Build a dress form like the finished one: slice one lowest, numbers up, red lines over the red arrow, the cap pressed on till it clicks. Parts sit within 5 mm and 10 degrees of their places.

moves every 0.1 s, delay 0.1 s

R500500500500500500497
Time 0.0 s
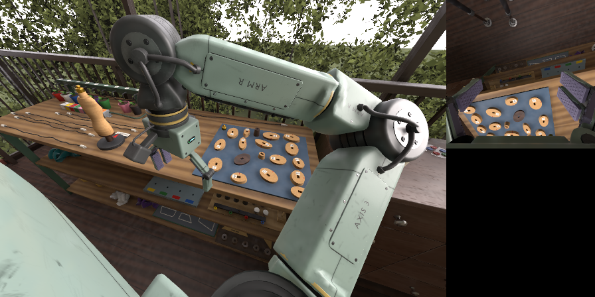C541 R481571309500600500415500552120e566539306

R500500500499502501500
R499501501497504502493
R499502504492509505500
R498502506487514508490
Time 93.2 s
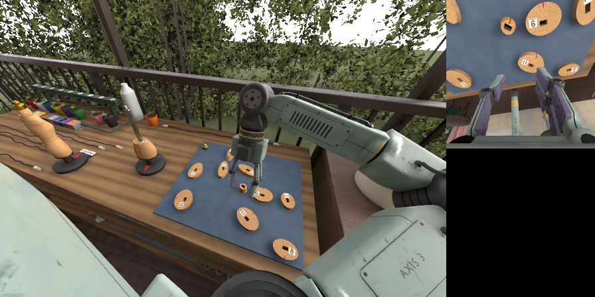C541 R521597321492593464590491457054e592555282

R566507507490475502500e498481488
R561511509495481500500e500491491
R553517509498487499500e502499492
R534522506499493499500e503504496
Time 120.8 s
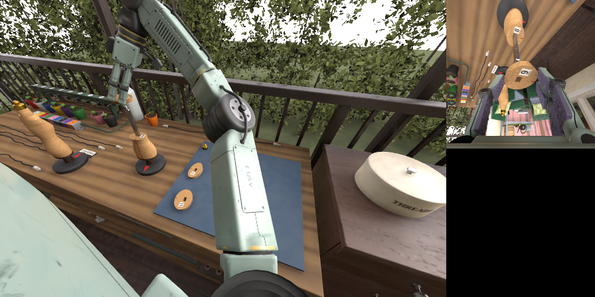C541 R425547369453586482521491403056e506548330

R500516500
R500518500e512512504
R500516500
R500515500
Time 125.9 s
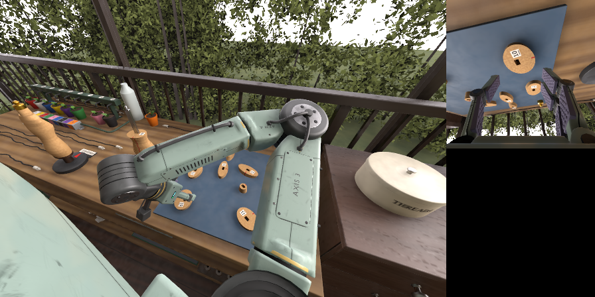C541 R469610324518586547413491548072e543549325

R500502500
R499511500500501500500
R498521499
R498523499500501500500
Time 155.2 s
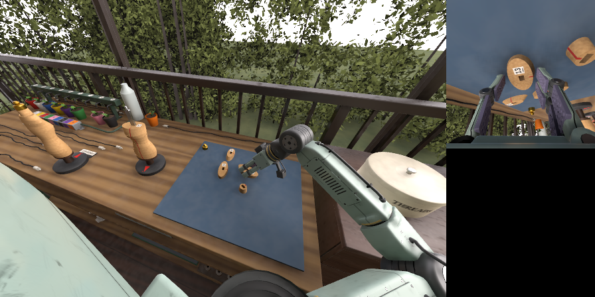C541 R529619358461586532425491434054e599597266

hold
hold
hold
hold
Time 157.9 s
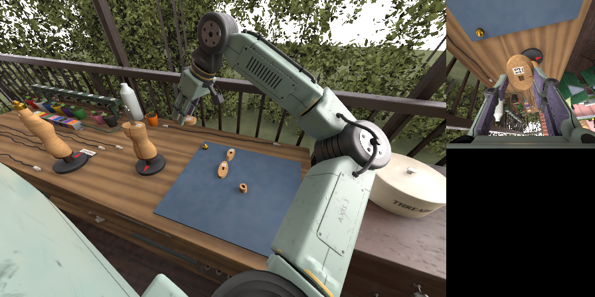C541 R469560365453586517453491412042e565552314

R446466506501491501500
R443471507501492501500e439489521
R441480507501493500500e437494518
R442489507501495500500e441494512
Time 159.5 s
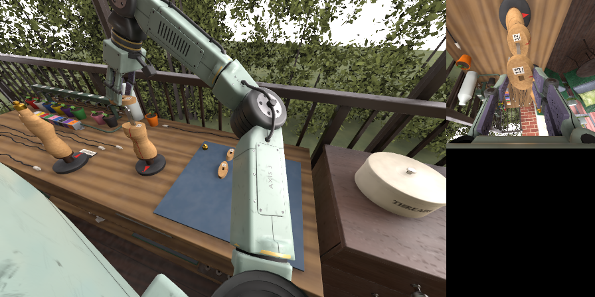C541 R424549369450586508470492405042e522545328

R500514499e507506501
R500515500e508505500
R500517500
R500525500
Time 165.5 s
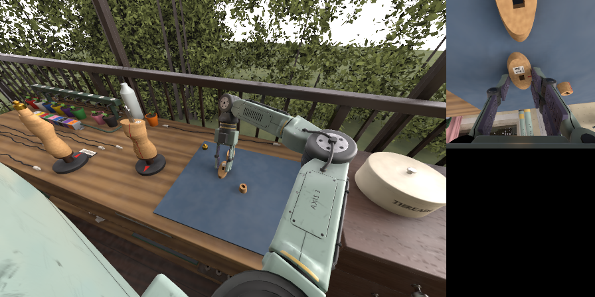C541 R502619361488586451592491462037e563564319

R497473501
R489459501500503500500e491478500
R480450502500507500500e487474501
R471448503500514500500e486474500
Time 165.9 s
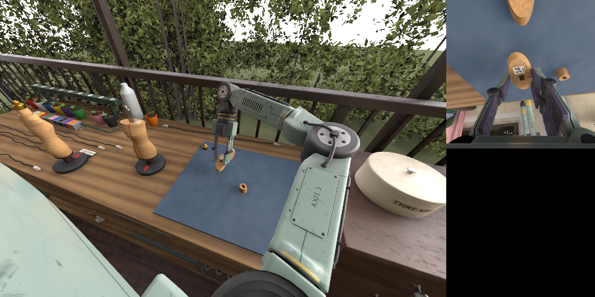C541 R498604362486586452590491458037e560557319

R463449503500522500500e486474499
R459451504500528500500e490483499
R458451505500530501500e492493502
R458452505500531501500e492496503
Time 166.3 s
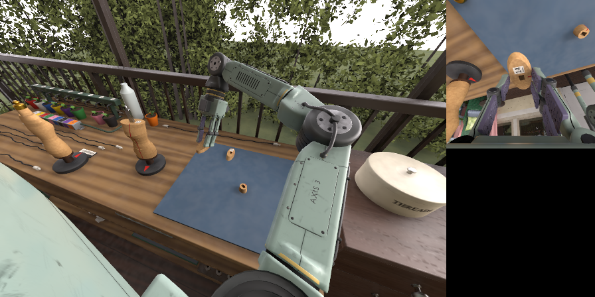C541 R484584363472587459573491432037e556549319

R459452505499531501500e491495503
R458451505500532501500e488493504
R459453505500532501500e485491504
R458452505500532500500e480490504
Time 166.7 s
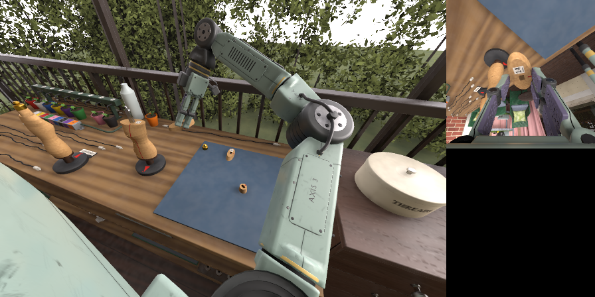C541 R466564365456587476535491407037e551547320

R458454505500531500500e474491507
R453457506500531501500e468490508
R450466506500529501500e462489508
R446476506500524500500e456491508
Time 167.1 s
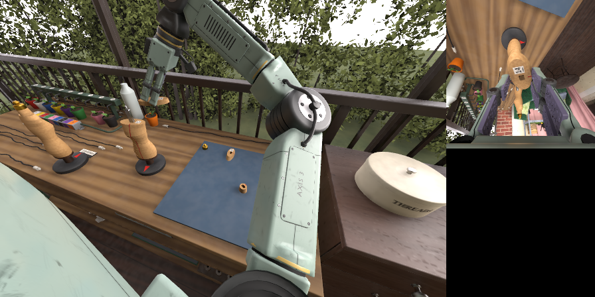C541 R447545367450586497491491401037e540542323

R446487506501517500500e452497509
R456495505501509500500e461500506
R470500504
R484501503500501501500
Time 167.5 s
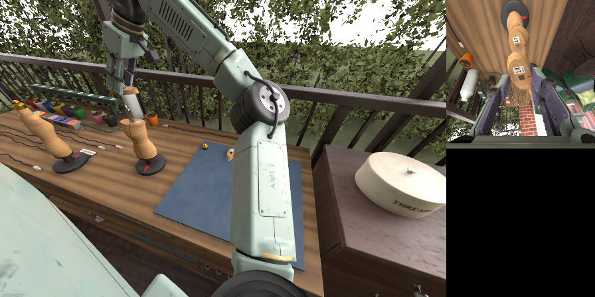C541 R427539369450587507471491405037e521539326

hold
hold
hold
hold
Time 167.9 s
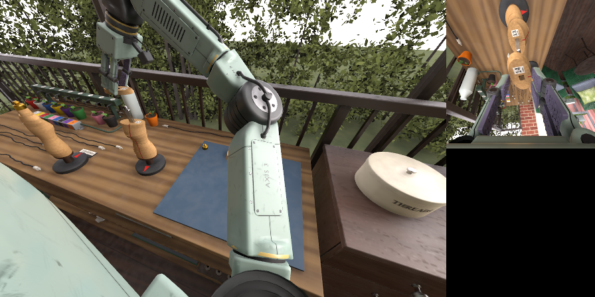C541 R424540369450586507470491405037e518540326

hold
R500510500
R500521500500501500500
R500526500
R500524500
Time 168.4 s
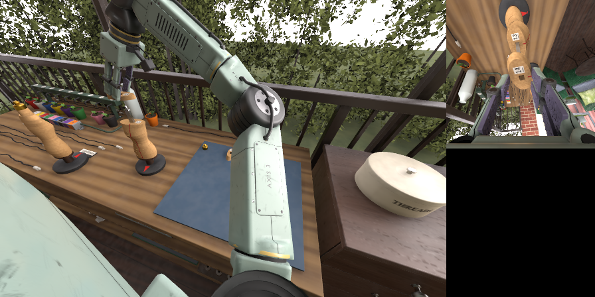C541 R424546369450586508469491405037e520542327

R500518500e509508502
R500515500
R500513500
R500514500
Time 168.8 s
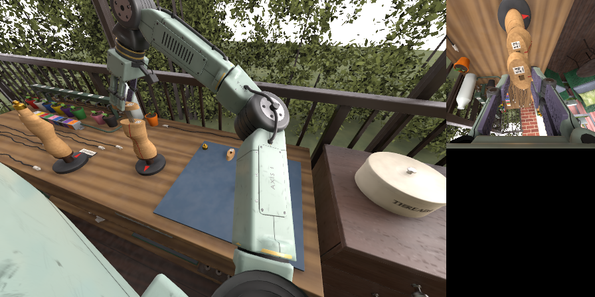C541 R424553369450586508470491405037e524546329

R500521500
R500526500
R500524500
R500518500
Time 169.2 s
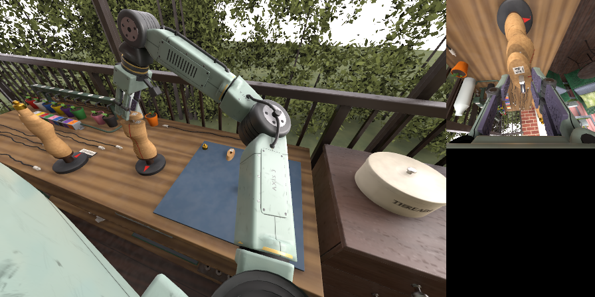C541 R424562369450586508470491405037e526551330

R500510500
hold
hold
R500500500500500499512
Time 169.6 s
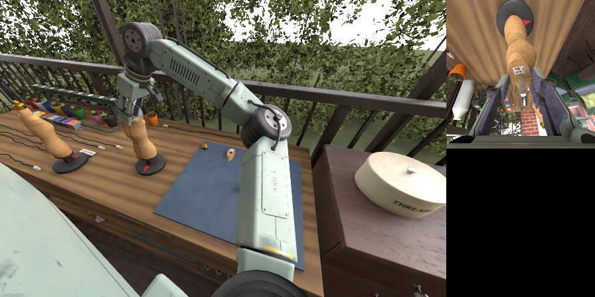C541 R424566369450586508470491405037e528555331

hold
hold
hold
R500500500
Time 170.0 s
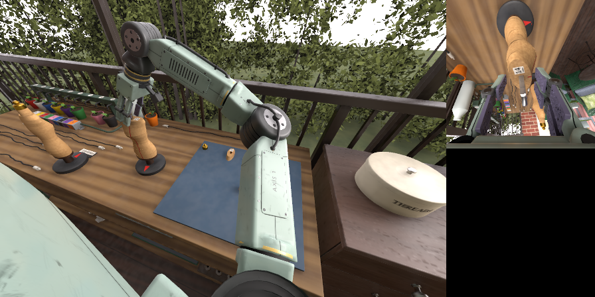C541 R424566369450586508469491405049e528554331

Re501497499
hold
hold
hold
R513498496
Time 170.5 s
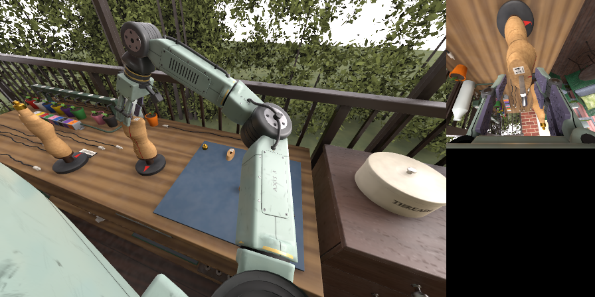C541 R424566369450586508469491405049e528554331

R528496491
R546496485500499500500e543506490
R556499482500497500500e552509485
R563508482499491500500e553519484
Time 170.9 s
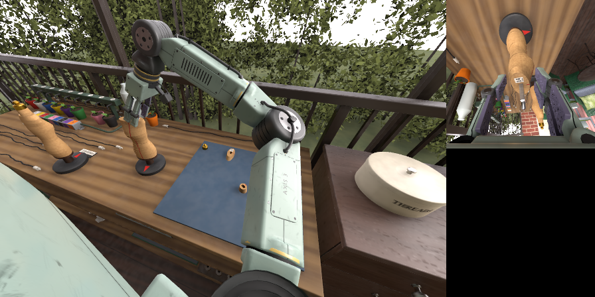C541 R435565366450586508470492405049e538555329

R562517483499484500497e546530486
R562524483499476500500e540538487
R562527483499470499500e533539487
R561528484499468499500e527529486
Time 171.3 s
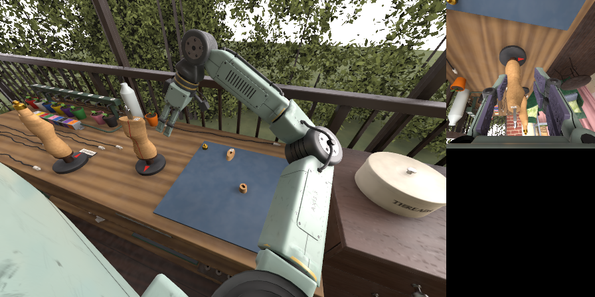C541 R461571359449586498491492401046e559566322

R561528485500468499500e531510478
R561529489500468499500e531493474
R562530497499467499497e525481475
R556531514499467500500e508476489
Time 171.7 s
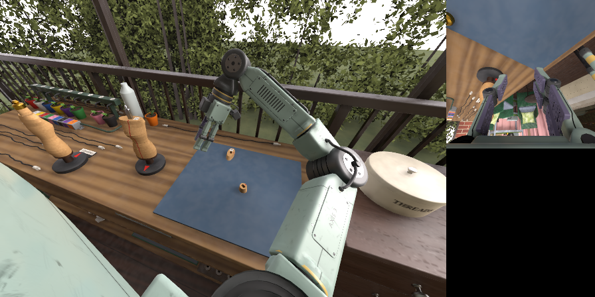C541 R487582353456587476535492407046e572572314

R548530531499468500500e490472503
R534526547500469499500e466469522
R523522558501470499500e445473536
R512522558501476499500e436483538
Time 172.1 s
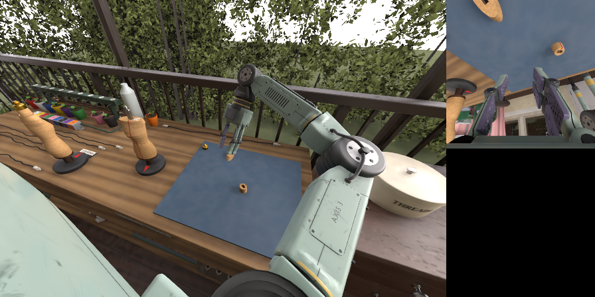C541 R507595364471585457574491433043e569562314

R507526551501483499500e436490533
R504527532502491499500e460499519
R501525516503496498500
R500516506
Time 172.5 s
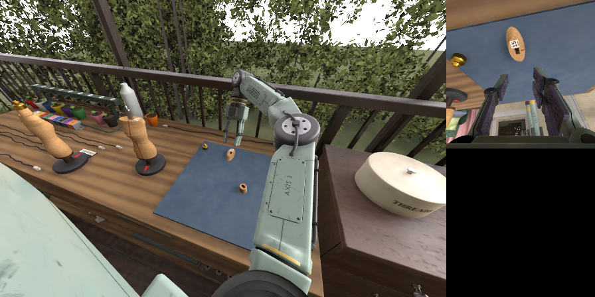C541 R512606385483585451589492455043e545559328

hold
R499501501
R500500500500500500500
hold
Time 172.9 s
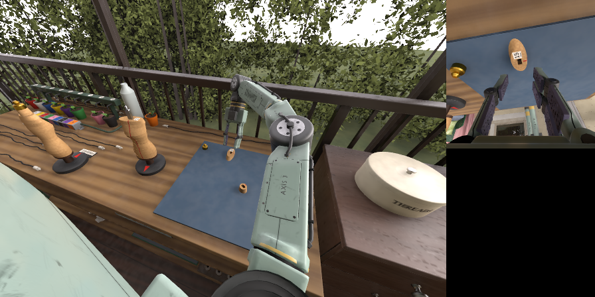C541 R511609386485586452589491455043e544560328

R499500500
hold
hold
R500511500
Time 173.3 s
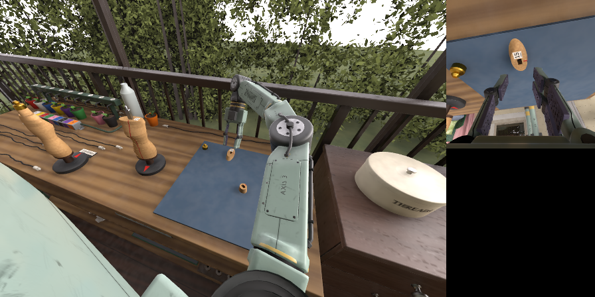C541 R511609386485586452589491455043e544560328

R500522500
R500525500
R500520500
R500511500e501502500
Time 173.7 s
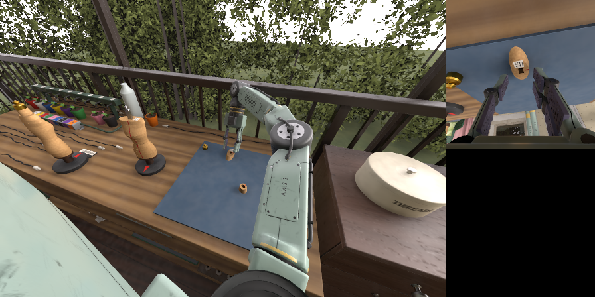C541 R511617386485586452589491456043e546565328

R500504501
hold
R500500500500499500484
hold
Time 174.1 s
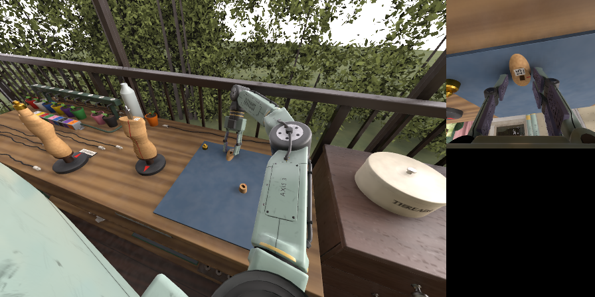C541 R511619386485586452589491456043e545565329

hold
hold
hold
hold
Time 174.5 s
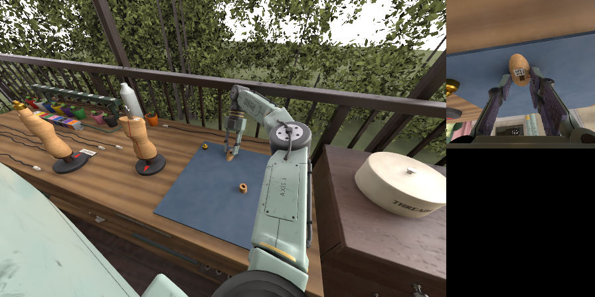C541 R511619386485586452589491456032e545565329

R500500500500501500493
R500500500500501500504
hold
hold
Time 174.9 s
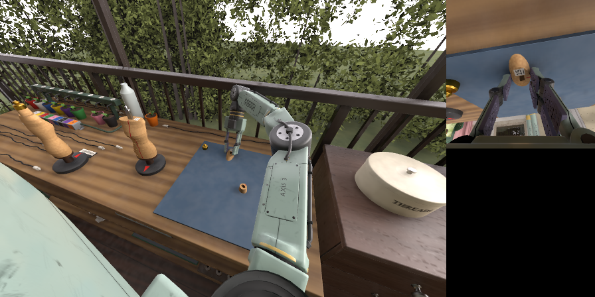C541 R511619386485586452589491455032e546565329

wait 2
R498486500
R495471499
R486457497501503500500e495479497
R476450495500507500500e492474496
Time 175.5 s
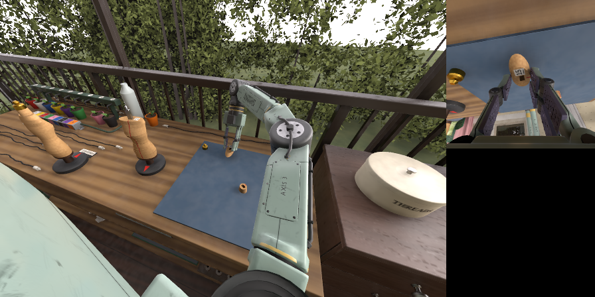C541 R510611386484586452589491455032e545562328

R465448493500514500500e493473495
R457452492500521500500e498475492
R453453492499526501500e503480490
R452453491499529501500e506486492
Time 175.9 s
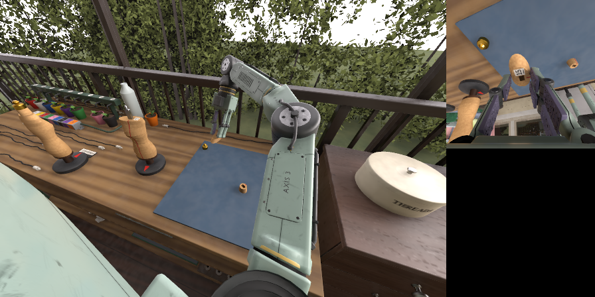C541 R494590382474587458576491435032e543551326

R452454492500530501500e507494495
R453453492500530501500e505496496
R453453492500529501500e500497499
R453453492500529501500e495494500
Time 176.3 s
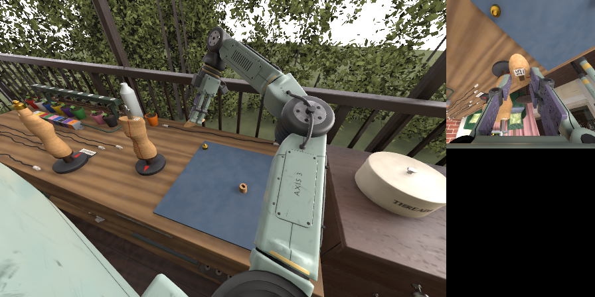C541 R474570379458587473541491409032e545546323

R454455492500529501500e490491500
R452455492500530501500e484488500
R450459492500529501500e477490503
R446464491500528501500e471492505
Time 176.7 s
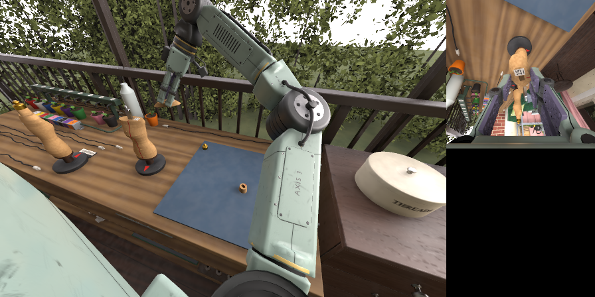C541 R454550375451587493501492400032e540542323

R443476490500523501500e465495507
R444486489500516500500e460498507
R455495491500509500500e465502507
R467498494
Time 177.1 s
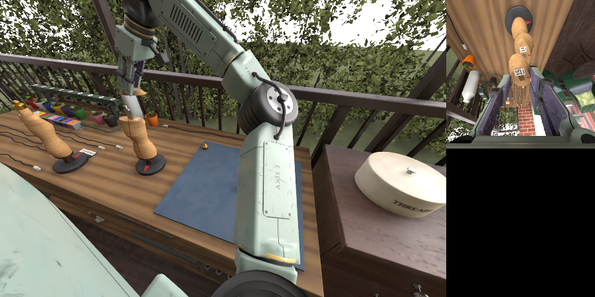C541 R429541370451587508471492405032e521540326

R483500498500501501500
hold
hold
hold
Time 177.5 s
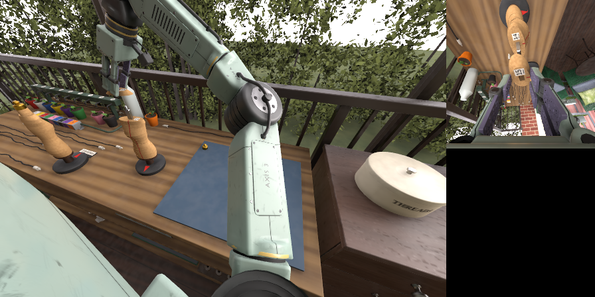C541 R424541370450586508470492405032e518540326

R501512499
R501522499500499500500
R501525500
R500523500
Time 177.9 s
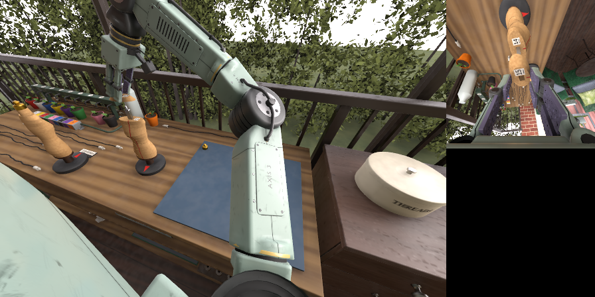C541 R424547369450586508471492405032e520543328

R500518500
R500516500
R501517500e507507502
R500519500e508508502
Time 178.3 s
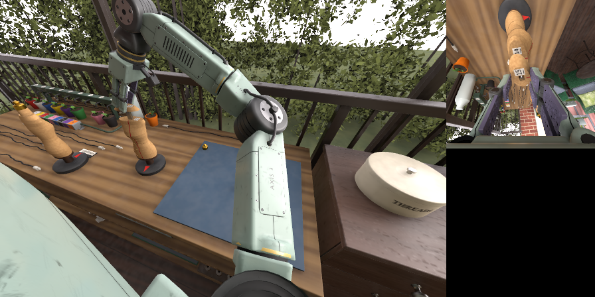C541 R424556369450586508471492405032e525549330

R500520500e507511503
R500519500e506510503
R500511500e504505501
hold
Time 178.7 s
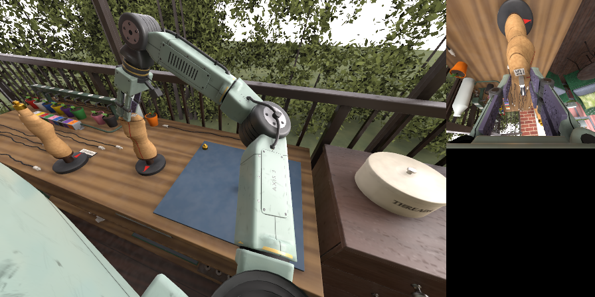C541 R424563369450586508471492405032e527553331

hold
hold
R500501500500500500512
hold
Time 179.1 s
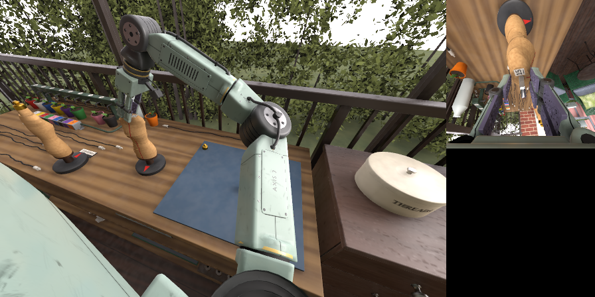C541 R424563369450586508471491405032e527553331

hold
hold
hold
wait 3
R513498496
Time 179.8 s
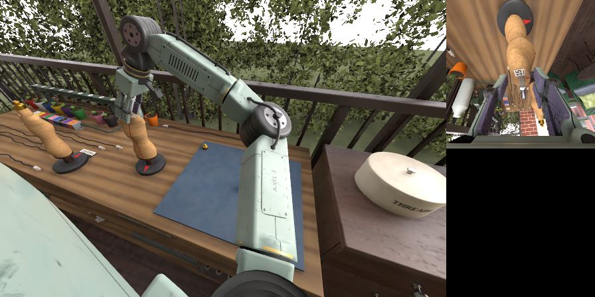C541 R424563369450586508471491405044e527553331

R528496491
R545496485499498500500e540505491
R555500479499495500500e550511487
R556508473500485500500e548522488
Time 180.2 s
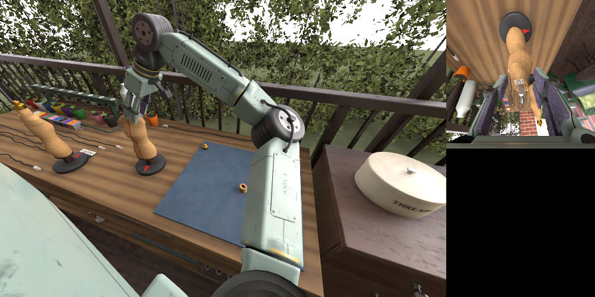C541 R438562365450586507472491404044e543556327

R552516470500473500497e537531492
R543520471499466499500
R537521473499462499500e511528500
R534521473499460499500e513512495
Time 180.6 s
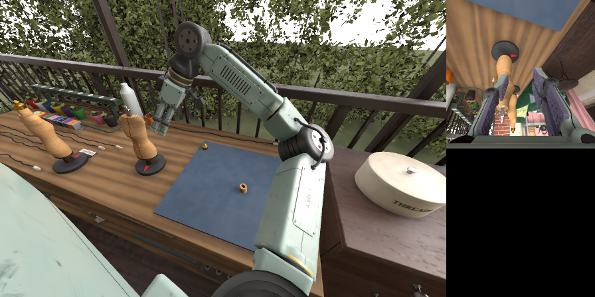C541 R457567354450586491504492400041e554566325

R533520474499460499500e516496490
R533520474500460499500e516487488
R534521475500460499500e515480486
R535521475499460499497e513479486
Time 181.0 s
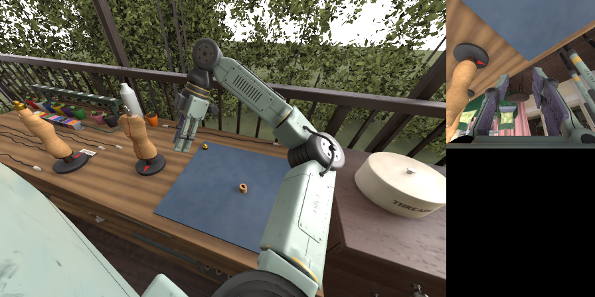C541 R473577342466587463563492422041e562565320

R536520475499460500500e511480487
R535519478500461500500e509476486
R537520480500461499500e508476486
R539520487500462499500e506482488
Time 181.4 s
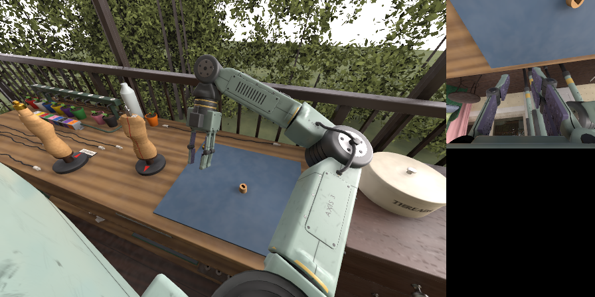C541 R486585333488587451593492463038e566558315

R541520495499461500500e505482488
R542519504500461500500e502474486
R542518510500462500500e501473486
R542523514500466500500e505487489
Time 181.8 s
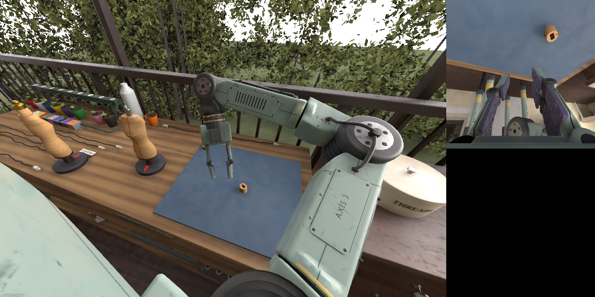C541 R504593330516586452598492519038e568549310

R541529516500472500500e510503492
R529531513501482500500e510512496
R513527506501492500500e506513501
R503517502
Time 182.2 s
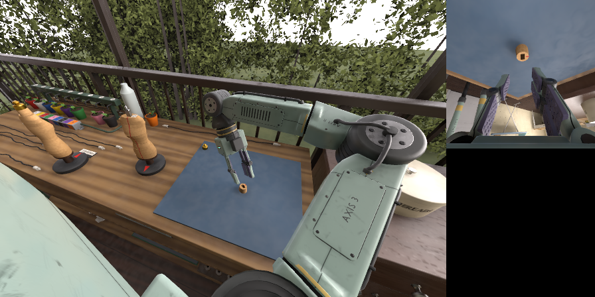C541 R519605336534586462583492555038e572548306

hold
hold
hold
R500510501
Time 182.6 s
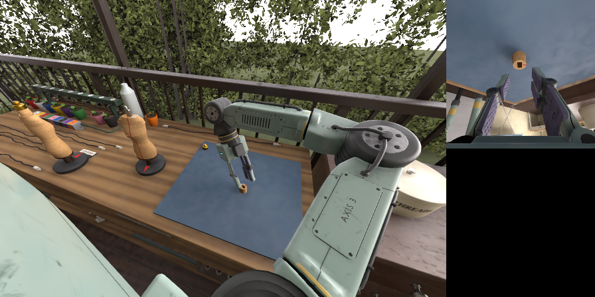C541 R520609337534586463582491556038e573551307

R500520501
R500524501e500510504
R499521500
R499512500500499500500
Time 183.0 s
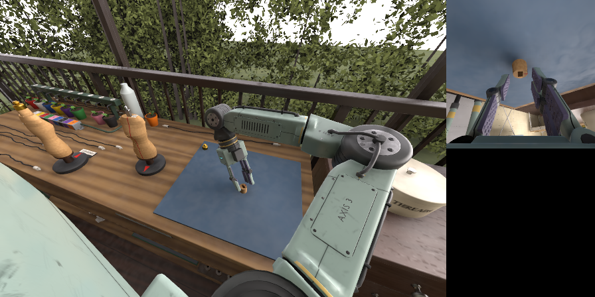C541 R520617337534586463582491556038e573555308

hold
hold
R500500500500500500484
hold
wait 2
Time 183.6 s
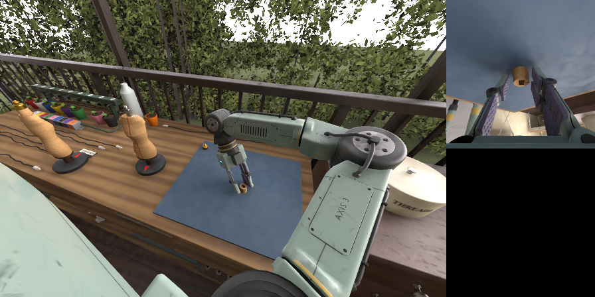C541 R520619337535586463582492557038e573555309

hold
hold
hold
hold
